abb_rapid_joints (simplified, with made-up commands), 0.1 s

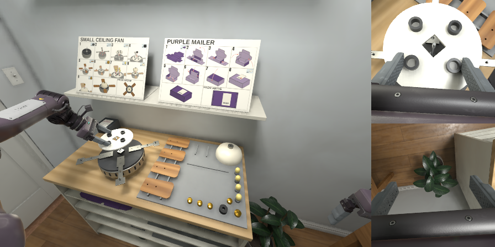R joints 145 61 -145 110 -78 21 129, 434 -357 1055, 0 0 -100, 0 100 0, 110. L joints 115 69 -134 48 -62 58 -152, 531 567 1038, 40 -51 -76, -79 -62 0, 87. Torso joints 764. Base. Head 19 34. Camera 139 30 1493, 78 26 -56, 32 -95 0
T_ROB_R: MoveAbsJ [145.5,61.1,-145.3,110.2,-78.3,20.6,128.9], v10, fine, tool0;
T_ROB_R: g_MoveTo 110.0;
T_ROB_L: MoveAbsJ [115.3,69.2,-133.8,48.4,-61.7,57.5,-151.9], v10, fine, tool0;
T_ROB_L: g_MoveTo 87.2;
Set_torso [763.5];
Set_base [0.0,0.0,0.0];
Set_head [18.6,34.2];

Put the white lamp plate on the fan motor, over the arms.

T_ROB_L: MoveAbsJ [110.2,70.3,-131.1,49.2,-56.9,57.0,-149.8], v300, fine, tool0;
T_ROB_L: g_MoveTo 77.3;
